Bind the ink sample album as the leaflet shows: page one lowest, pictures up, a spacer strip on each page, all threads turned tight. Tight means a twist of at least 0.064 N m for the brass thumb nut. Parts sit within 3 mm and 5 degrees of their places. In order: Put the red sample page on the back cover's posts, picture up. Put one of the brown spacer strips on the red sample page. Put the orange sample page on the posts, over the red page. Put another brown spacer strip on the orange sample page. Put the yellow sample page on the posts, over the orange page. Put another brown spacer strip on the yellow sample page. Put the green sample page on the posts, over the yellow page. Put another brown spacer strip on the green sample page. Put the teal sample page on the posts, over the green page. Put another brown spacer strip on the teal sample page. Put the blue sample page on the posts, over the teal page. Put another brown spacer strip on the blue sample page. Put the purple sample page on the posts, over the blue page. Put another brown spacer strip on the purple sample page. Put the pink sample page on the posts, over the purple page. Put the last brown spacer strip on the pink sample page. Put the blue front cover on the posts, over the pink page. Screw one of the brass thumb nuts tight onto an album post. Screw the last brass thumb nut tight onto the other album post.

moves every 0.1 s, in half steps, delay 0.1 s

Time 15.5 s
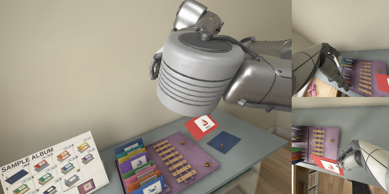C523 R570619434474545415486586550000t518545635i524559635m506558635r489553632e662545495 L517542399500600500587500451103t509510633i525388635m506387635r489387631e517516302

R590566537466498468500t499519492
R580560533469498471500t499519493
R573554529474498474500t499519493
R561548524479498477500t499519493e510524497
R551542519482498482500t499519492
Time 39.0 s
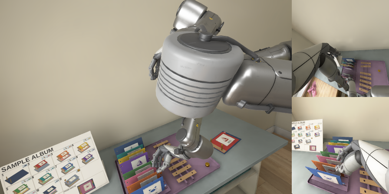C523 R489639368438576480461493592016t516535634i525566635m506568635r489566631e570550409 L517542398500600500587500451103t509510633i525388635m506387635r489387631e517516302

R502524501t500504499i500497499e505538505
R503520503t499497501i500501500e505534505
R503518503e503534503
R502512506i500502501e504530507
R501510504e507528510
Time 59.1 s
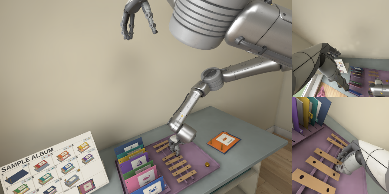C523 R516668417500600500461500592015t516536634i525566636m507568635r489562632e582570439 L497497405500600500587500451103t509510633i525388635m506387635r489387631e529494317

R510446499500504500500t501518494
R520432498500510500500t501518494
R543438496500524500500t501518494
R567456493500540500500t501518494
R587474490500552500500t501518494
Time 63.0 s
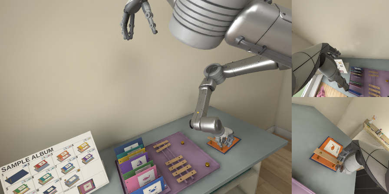C523 R583659411503600503587496549015t516536634i525566636m507568635r489562632e593569457 L498497405500600500587500451103t509510633i525388635m506387635r489387631e529494317

R504508499t500518494
R502504499t500518494
Rt500518494
Rt500518494
Rt500518494
Rt500518494
R502500499t500518494
R502506499t500518494
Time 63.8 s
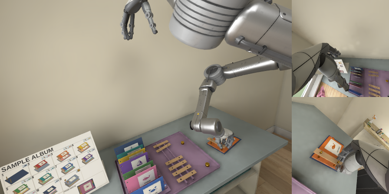C523 R583661411503600503587496549015t516536634i525566636m507568635r489562632e593571457 L498497405500600500587500451103t509510633i525388635m506387635r489387631e529494317

R502514499t500518494
R502520499t500518494
R502520499t500518494
R504516499t500518494
R504510499t500518494
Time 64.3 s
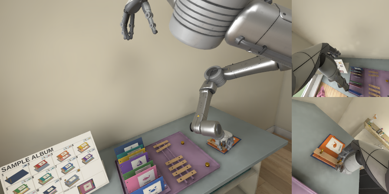C523 R583665411503600503587496549015t516536634i525566636m507568635r489562632e594573456 L498497405500600500587500451103t509510633i525388635m506387635r489387631e529494317

Rt500518494
Rt500518494
Rt500518494
Rt500518494
Rt500509497i499494498m500497499
Rt500501500i500499500m500499500
Rt500499500i500501500m500501500r500501500
hold
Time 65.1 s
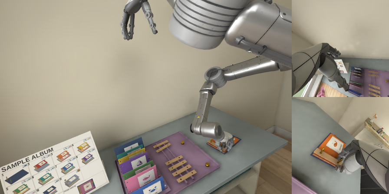C523 R583667411503600503587496549016t516535634i525566636m507568635r489562632e594574456 L498497405500600500587500451103t509510633i525388635m506387635r489387631e529494317

Ri500501500m500501500r500502500
Rt500499500i500501500m500502500r500502500
Rt499496500i500505500m500505500r500505500
Rt499495500r500507500
Rt500497500m500502500r500508500
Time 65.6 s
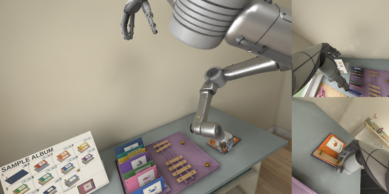C523 R583667411503600503587496549022t515532634i525569636m507571635r489565632e594574456 L498497405500600500587500451103t509510633i525388635m506387635r489387631e529494317

Rm500499500
Ri500500499
hold
hold
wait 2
R502494499
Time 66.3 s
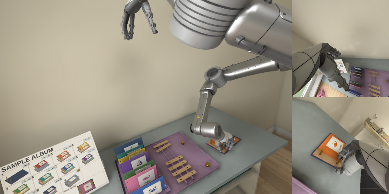C523 R583667411503600503587496549027t515529634i525572635m507572635r489573632e594574456 L498497405500600500587500451103t509510633i525388635m506387635r489387631e529494317

R502484499
R501470498
R496452499
R489432499501496502500
R466428499502488506500
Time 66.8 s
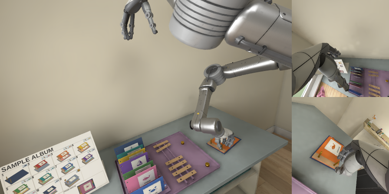C523 R582659411503600503587496549027t515529634i525572635m507572635r489573632e593570457 L498497405500600500587500451103t509510633i525388635m506387635r489387631e529494317

R437438499503476512500
R410452499507466517500
R389462498508460521500
R381470499507456523500
R380472501507454525500
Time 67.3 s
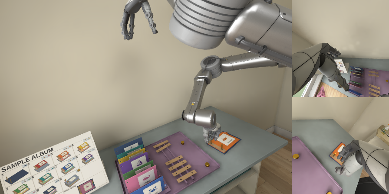C523 R560645411488599505570504571027t515529634i525572635m507572635r489573632e586556451 L497497405500600500587500451103t509510633i525388635m506387635r489387631e529494317

R380474501507454525500
R380474501508454527500
R380472503508454527500
R380472503508454527500
R380474503507454525500
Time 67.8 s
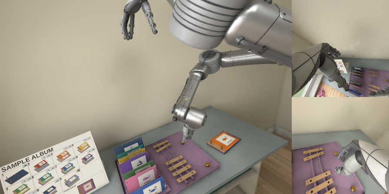C523 R527639410466594501534511594027t515529634i525572635m507572635r489573632e580546442 L498497405500600500587500451103t509510633i525388635m506387635r489387631e529494317

R380474503507454525500
R379474505506454527500
R379472505506454527500
R381474505506454527500
R381476507506454527500
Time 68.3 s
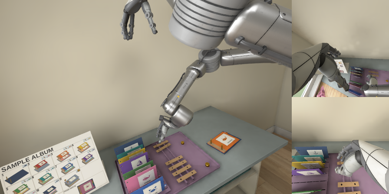C523 R493632410449585488490508599027t515529634i525572635m507572635r489573632e577542437 L497497405500600500587500451103t509510633i525388635m506387635r489387631e529494317

R396488507507460523500
R419506507505468519500
R449520502502478514500
R478526502500490508500
R496520501
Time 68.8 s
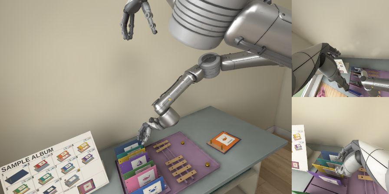C523 R470632410442578475462501592027t515529634i525573635m507572635r489573632e576548433 L497497405500600500587500451103t509510633i525388635m506387635r489387631e529494317

R504512501
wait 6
R504496501
hold
hold
R504498499
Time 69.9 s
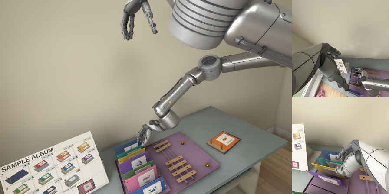C523 R470634410441577475462500592027t515529634i525572635m507572635r489573632e576551432 L497497405500600500587500451103t509510633i525388635m506387635r489387631e529494317

Rt500502500m500499500r500497500
R507504496503500503500t501505500i500496500m500495500r500494500
R509508493505498505500t501505500r500494500
R511516488510498505500t501504500i500496500m500495500
R513520488512498505500i500496500
R509522489t500504499i499498500m500499500
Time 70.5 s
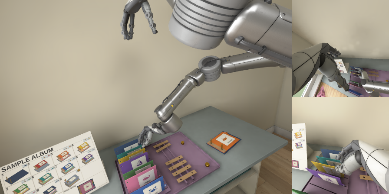C523 R471637409439576478460494592016t516535634i525568635m507567635r489566632e575552430 L497497405500600500587500451103t509510633i525388635m506387635r489387631e529494317

R505522496502500501500t500501500i500500501
R504524501t500501500i500499500m500499500
R504522501t500499500m500499500
R503518503t500499500m499500500
R502512506m500501500
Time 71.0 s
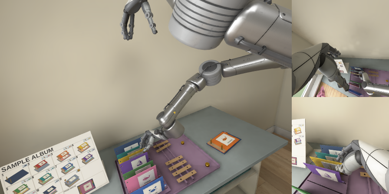C523 R472644408438576480460492591013t516536634i525566635m507565635r489566632e575557428 L497497405500600500587500451103t509510633i525388635m506387635r489387631e529494317

R502512506
R502512501
R502508501
hold
hold
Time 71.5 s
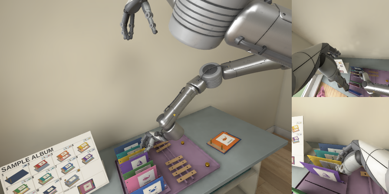C523 R471647409438576480460492592013t516536634i525566635m507566635r489566632e575560427 L498497405500600500587500451103t509510633i525388635m506387635r489387631e529494317

hold
Rt500499501
Rt500500501i500499500m500498500r500497500
Rt501504500i500496500m500495500r500494500
Rt501506500r500494500
Ri500496500m500495500r500494500
Rt501505500i500496500m500495500r500494500
Rt501505500i500496500m500495500r500498499
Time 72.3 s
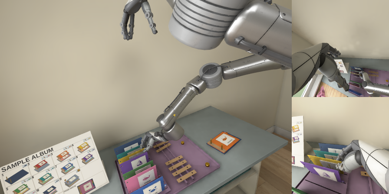C523 R471647409438576480460492591004t517541635i525561635m507561635r489560632e575560426 L497497405500600500587500451103t509510633i525388635m506387635r489387631e529494317

Rt500502500i500495500m500499500
Rt500504498i500499499m500498499r500498499
R504498499t501511496i499495498m499496498r500498499
Rt502519493i498492496m499494497r500497499
Rt502520492i498490496m499493497
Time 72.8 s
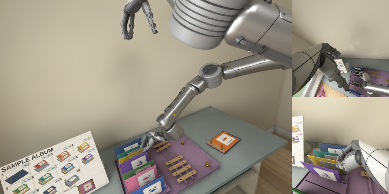C523 R471647409438576480460492591000t517544634i525558635m506558636r489558631e575560426 L497497405500600500587500451103t509510633i525388635m506387635r489387631e529494317

Rt502519492
R504496499t502519492
R504488499t502519492m500493496
R504476499t501519492
R504450501t501519492
R504424501t501519493
R504398501t501518492i498489495
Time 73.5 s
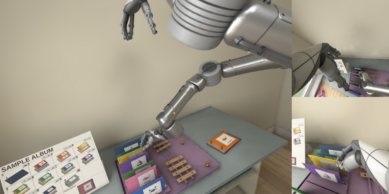C523 R471642408438576480460492591000t518545634i525558635m506558635r489557631e575556428 L497497405500600500587500451103t509510633i525388635m506387635r489387631e529494317

R507386502t501519492
R516384506497500497500t501519492
R530390510492500494500t501519493
R557404519482500488500t501519493e540420566
R585422528472502483500t501519493e558428585
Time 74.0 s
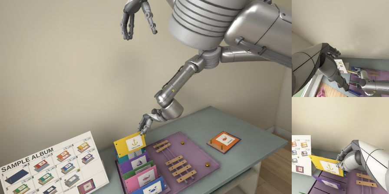C523 R474614409439577478461495592000t518545634i526558635m506558635r489557631e578535437 L497497405500600500587500451103t509510633i525388635m506387635r489387631e529494317

R604438535467502480500t501519492e574440598
R610454537467500478500t501519492
R613484538464500477500t501519492
R615512538462500476500t501518492
R617534537462500476500t501518492r500499500
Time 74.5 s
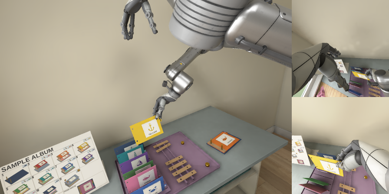C523 R503601418453577456465530589000t518545634i526558635m506558635r489557631e601521467 L498497405500600500587500451103t509510633i525388635m506387635r489387631e529494317

R617544539462500476500t501519492
R619550539462500476500t501519492
R621552538462500476500t501519492
R621552536462500476500t500519492r500498499
R619552537462500477500t500519492
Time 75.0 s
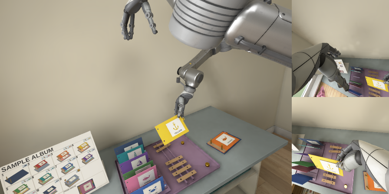C523 R531612427467568434475561575000t518545634i526558635m506558635r489557631e622529483 L498497405500600500587500451103t509510633i525388635m506387635r489387631e529494317

R619552537462500477500t500519492
R619552537462500477500t500519492r500499500
R618554535462500477500t500519492e600552523
R618554535462500477500t500519492
R614552534464500477500t500519492
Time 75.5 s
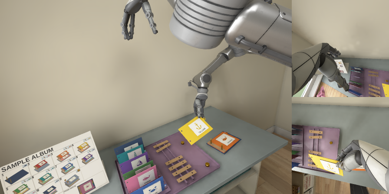C523 R562625436479549415491585551000t518545634i526558635m506558635r489557631e650543494 L498497405500600500587500451103t509510633i525388635m506387635r489387631e529494317

R609548531465500479500t500519492
R597544526470502482500t500519492
R585540521475502484500t500519492i497488495
R571536517478500488500t500519492
R560534514480500489500t500519492
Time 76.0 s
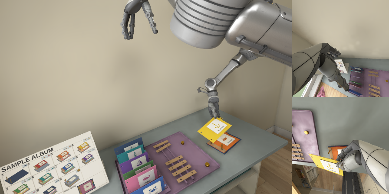C523 R589637445484526405509596525000t518545634i525558635m506558635r489556631e670553495 L498497405500600500587500451103t509510633i525388635m506387635r489387631e529494317

R547530512485500490500t500518492
R533528507490500493500t500518492
R521524502t500519492m500494497
R513520501498500499500t500519493
R506512498t500519493
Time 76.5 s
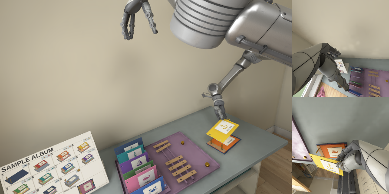C523 R601644448486515402516598513000t518545634i525558635m506557635r489556631e675559495 L498497405500600500587500451103t509510633i525388635m506387635r489387631e529494317

R501506498t500519493
Rt500519492
Rt499519492
Rt499519492
Rt499519492
Rt499519492
Rt499519492
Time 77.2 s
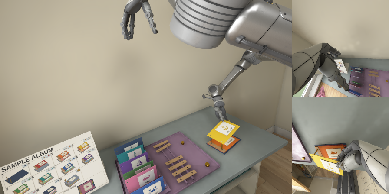C523 R601647448486515402517598512000t518545634i525558635m507557635r489556631e674560494 L498497405500600500587500451103t509510633i525388635m506387635r489387631e529494317

R499498496t499519492
R498498494t499519492
Rt499519492
Rt499519492
Rt499519492
Rt499519492
R501500498t499519492
R502506499499498502500t499519492
R500512500497496505500t499519492
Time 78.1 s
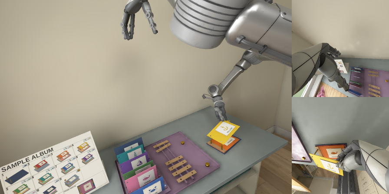C523 R601647448486515402517598512000t518545634i525558635m507557635r489556631e674560494 L498497405500600500587500451103t509510633i525388635m506387635r489387631e529494317

R500516500495496505500t499519492
R499516498t499519492
R501516498t499519492
R501514498t499519492e487510499
R501514498t498519492e487508499
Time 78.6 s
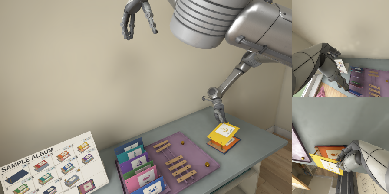C523 R601651448488512401514599510000t518545634i525558635m507557635r489556631e673565494 L498497405500600500587500451103t509510633i525388635m506387635r489387631e529494317

R501516496t498519492
R501518498t498519492
R501520498t498519492
R501522498t498519492
R501522498t498519492
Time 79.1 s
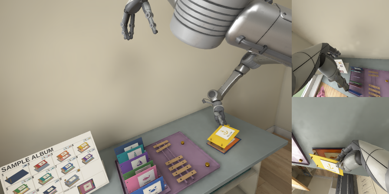C523 R601656448488511401514599510000t518545634i525558635m507557635r489556631e671568493 L498497405500600500587500451103t509510633i525388635m506387635r489387631e529494317

R499516498t498519492
R499508496t498519492
R501502498t498519493
Rt498519493
Rt498519492
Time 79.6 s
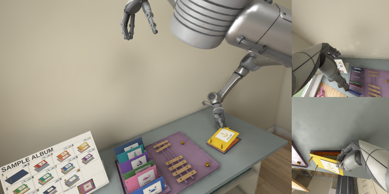C523 R601660448488512401514599510000t518545634i525558635m507557635r489556631e670571493 L498497405500600500587500451103t509510633i525388635m506387635r489387631e529494317

Rt498519492
Rt498519492
Rt498519492
Rt499509497i499494498m500497499
Rt500500501i500499500m500499500r500499500
Rt500499500i500501500m500501500r500501500
hold
Rt500500499i500501500m500501500r500502500
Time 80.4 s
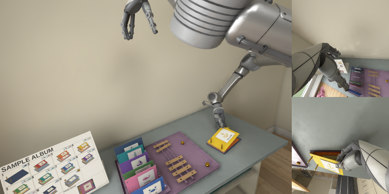C523 R601660448488512401514599510000t517543635i525559635m507558636r489556632e670570493 L498497405500600500587500451103t509510633i525388635m506387635r489387631e529494317

Ri500501500m500501500r500502500
Rt499495499i500505499m500505499r500505500
Rt499491500i500509500m500508500r500509500
Rt498489500i500511500m500510500r500509500
Rr500509500
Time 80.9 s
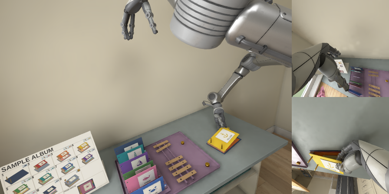C523 R601660448488512401514599510010t517538634i525565635m507564635r489563631e670570493 L498497405500600500587500451103t509510633i525388635m506387635r489387631e529494317

Ri500503500
Ri500500501
hold
R501498496502498499500
R500496494504498499500
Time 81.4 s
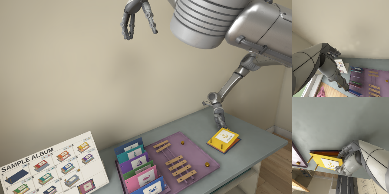C523 R601660448488512401514599510024t515531634i525572636m507571635r489572631e670570493 L498497405500600500587500451103t509510633i525388635m506387635r489387631e529494317

R500496494510500497500
R502496491514498492500
R499494490520496488500
R499494488525496485500
R501494487527496484500
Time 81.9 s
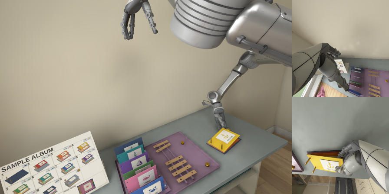C523 R601660447491524403520595522024t515531634i525571636m507571635r489572631e668566494 L498497405500600500587500451103t509510633i525388635m506387635r489387631e529494317

R505496488525496487500
R516496489521496488500
R527498492518496491500e482472503
R534500495517496493500
R538500495512496499500
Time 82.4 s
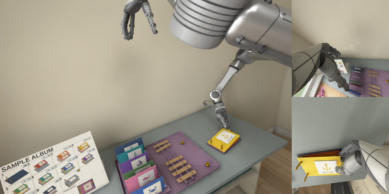C523 R605661445497544410528586542024t515531634i525571636m507571635r489572631e663558495 L498497405500600500587500451103t509510633i525388635m506387635r489387631e529494317

R540500495508496506500
R540490495503496512500
R534472496501498516500
R512456492502496516500
R481444485509494510500
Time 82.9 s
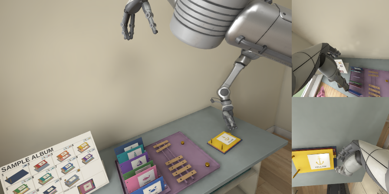C523 R615658445495548413520586547024t515531634i525571636m507571635r489572631e671552495 L498497405500600500587500451103t509510633i525388635m506387635r489387631e529494317

R445448474519490507500
R412466463527486507500
R394484455531482506500e368494496
R386492451535482507500e346494484
R384492450538482508500
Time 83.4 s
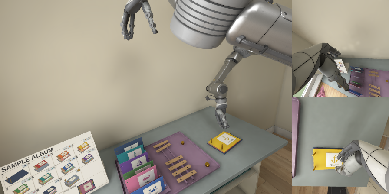C523 R595650437501565424507576565024t515531634i525571636m507571635r489572631e657546495 L497497405500600500587500451103t509510633i525388635m506387635r489387631e529494317

R385492447540482507500
R385492447540482507500
R385494447538482510500
R385496447538482510500
R385496447540482507500e361498400
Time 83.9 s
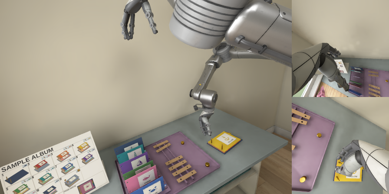C523 R565649425505587451488550586024t515530634i525571636m507571635r489572631e617544482 L498497405500600500587500451103t509510633i525388635m506387635r489387631e529494317

R385496447540482507500e371498389
R387496447538482510500e386502385
R390498448538482510500
R392500450538482510500
R406510456534484509500
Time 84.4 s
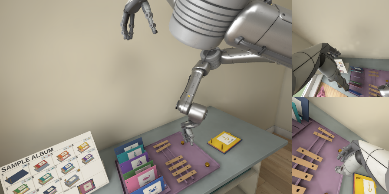C523 R534649413503599484471516594024t515531634i525571636m507571635r489572631e587544454 L497497405500600500587500451103t509510633i525388635m506387635r489387631e529494317

R430524466525488507500
R457532479516492504500
R481532491
R498522499
R504510501501500502500
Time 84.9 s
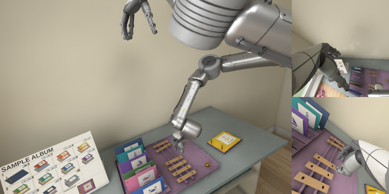C523 R520656407501600500463500593024t515531634i525571636m507571635r489572631e576551433 L497497404500600500587500451103t509510633i525388635m506387635r489387631e529494317

R504502501
hold
hold
hold
hold
R503500503
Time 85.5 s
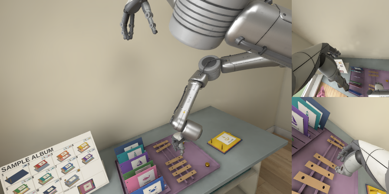C523 R520657407500600500463500593024t515531634i525571636m507571635r489572631e576552432 L497497405500600500587500451103t509510633i525388635m506387635r489387631e529494317

R504498505
R505498503
hold
hold
R502508499
